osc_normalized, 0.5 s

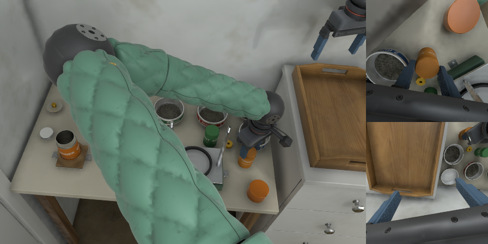R 696 -253 1148, 0 0 -100, 0 100 0, 110. L 610 -35 861, -1 0 -100, -36 93 0, 45. Base. Camera 165 368 1709, 56 -22 -80, -28 -96 7

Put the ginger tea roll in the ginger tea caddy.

[-0.004, -0.003, 0.000, 0.000, 0.000, 0.000, -1.00, 0.249, 0.115, 0.488, 0.000, 0.000, 0.000, 0.25, 0.000, 0.000, 0.000]
